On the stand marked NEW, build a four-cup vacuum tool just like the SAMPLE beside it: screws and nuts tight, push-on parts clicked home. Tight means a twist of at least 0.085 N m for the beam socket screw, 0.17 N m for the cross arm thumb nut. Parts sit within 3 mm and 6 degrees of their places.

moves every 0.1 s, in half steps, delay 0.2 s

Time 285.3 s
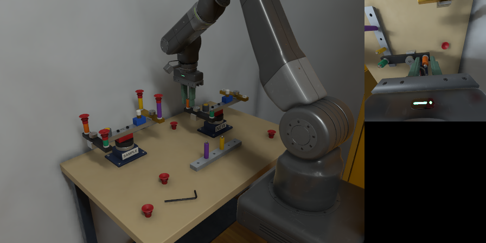C525 R504607514500600500432500574027e532488451

R519460476500532500504
R527474465500536500500
R532488459500536500500
R535498457499538498500
R535504457499538498500
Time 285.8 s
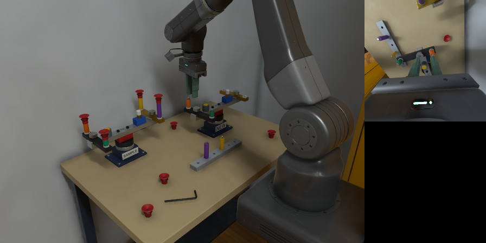C525 R509597509499600501452499588030e538481443

R535504457500536500500
R534506455500536500500
R534506455500536500500
R535508457500536500500
R535510457500538500500
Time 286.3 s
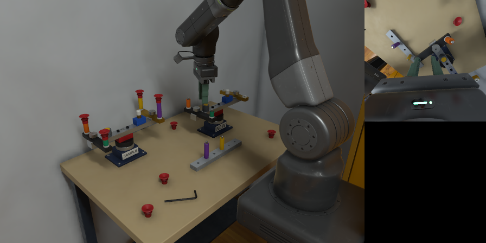C525 R518598497500600500486500599031e544476436

R535512457500538500500
R533516458500536500500
R531522462500536500500
R527530465497538500500
R523536471497538500500
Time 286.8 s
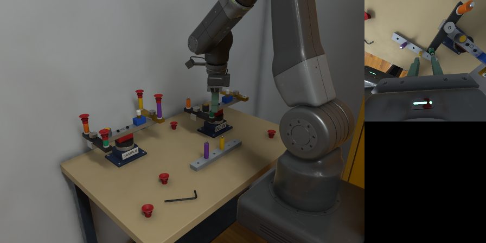C525 R527602486499600501521499598031e548473430

R518542477500536500500
R513548483500532500500
R506546491500522500500
R502540499500510500500
R502522499
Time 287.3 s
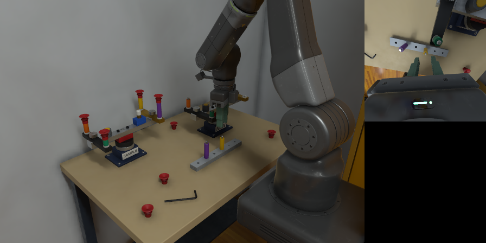C525 R532613480500600500551501586031e546475434

hold
R500498497
hold
R500502500
R502516499
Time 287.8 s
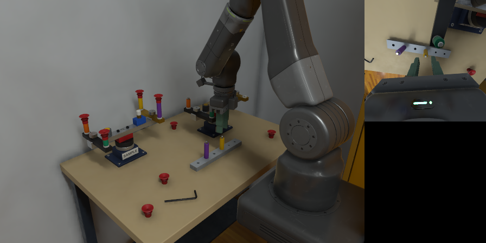C525 R532617480500600500553500585031e543477438

R503532498502502499500
R503548498
R502554499500500500500
R502544499
R502528499
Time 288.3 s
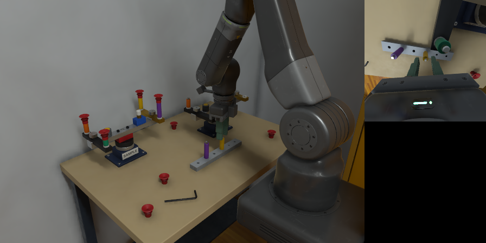C525 R532626480500600500554500584031e539481443

R500512497
hold
hold
R502498499500500500470
R502500499
hold
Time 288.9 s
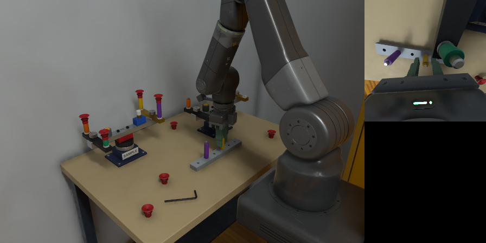C525 R532631480500600500554500584031e535485449

hold
hold
hold
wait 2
R502476499
R500450500
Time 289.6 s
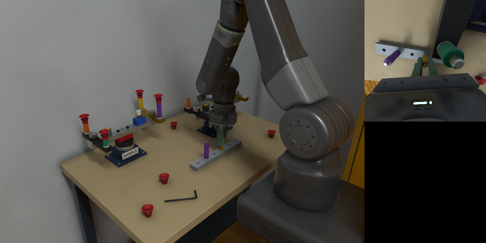C525 R532631480500600500554500584015e535485449

R501422504
R502408513
R507410532
R509422556
R512436576
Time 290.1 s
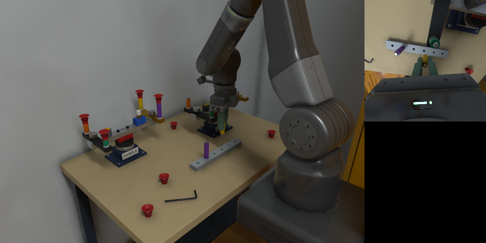C525 R532614482500600500553500585015e544477438

R513450588
R513462592
R513468595
R514470596
R516472595
